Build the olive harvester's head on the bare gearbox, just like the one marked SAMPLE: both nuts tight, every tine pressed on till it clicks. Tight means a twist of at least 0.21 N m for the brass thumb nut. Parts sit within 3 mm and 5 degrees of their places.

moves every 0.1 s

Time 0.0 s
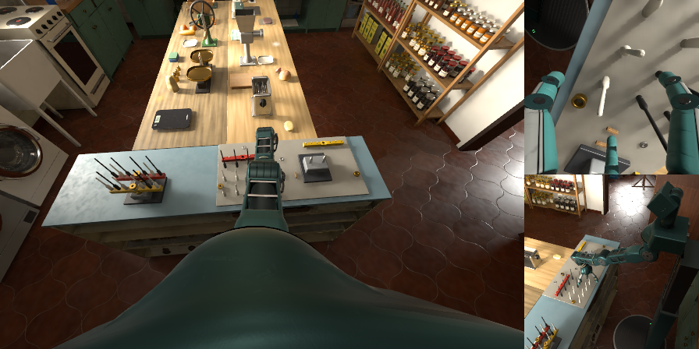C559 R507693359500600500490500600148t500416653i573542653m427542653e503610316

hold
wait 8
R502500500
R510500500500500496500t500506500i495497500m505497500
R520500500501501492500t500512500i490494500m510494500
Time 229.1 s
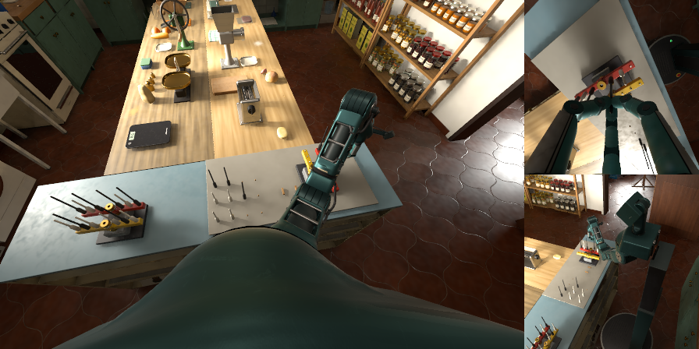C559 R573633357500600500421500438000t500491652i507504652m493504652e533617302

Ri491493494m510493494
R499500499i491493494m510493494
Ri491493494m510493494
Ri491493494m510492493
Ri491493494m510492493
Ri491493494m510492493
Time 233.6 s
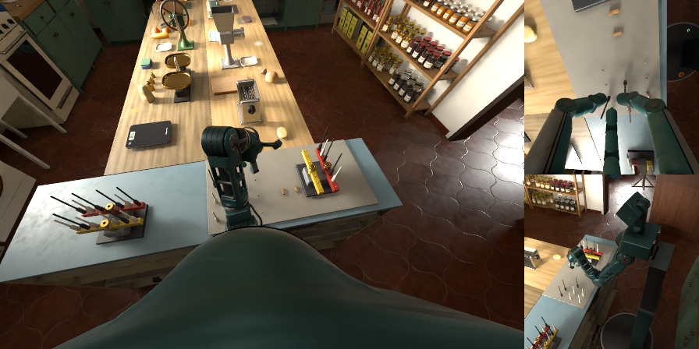C559 R490636344504599514449514415019t500482652i515509653m485509653e489636286

R481545489490499504500
R489545494490500503500
R496539498493500502500
R499530499
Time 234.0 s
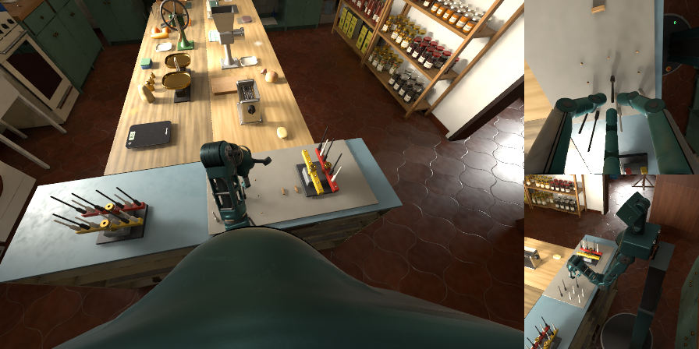C559 R484655340501600500449501414019t500482652i515509653m485509653e490640277

R500519499
R500509499
R500503500
hold
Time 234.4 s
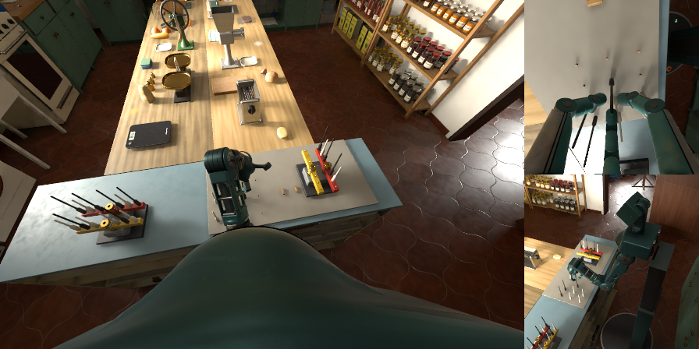C559 R484660340500600500449500414019t500482652i515509653m485509653e491642274

hold
hold
hold
R499499500t500505500i496497500m505497500
R499499501
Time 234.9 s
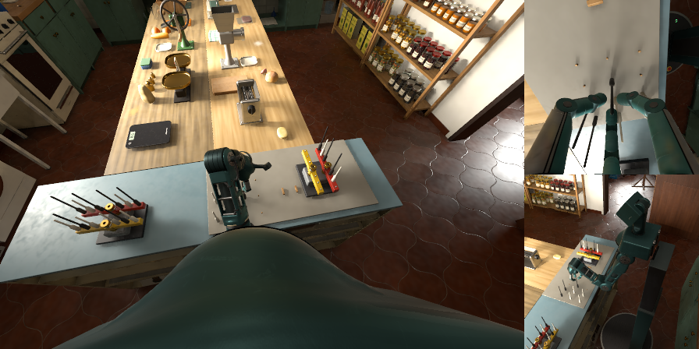C559 R484660340500600500449500414018t500483653i515509653m485509653e491642274

Rt500505500i495497500m505497500
R500499500t500505500i495497500m506497500
Rt500505500i495497500m505497500
Rt500505500i495497500m506497500
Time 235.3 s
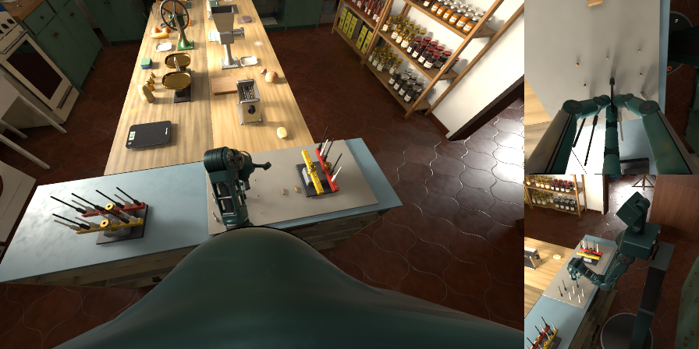C559 R484660340500600500449500414004t500490653i509505653m491505653e491642274

R500500500t500505500i495497499m505497499
Rt500503498i495497497m505497497
Rt500506496i491495494m509495493
Rt500508494i488493491m513493491
Ri489493492m512493492
Ri489494493
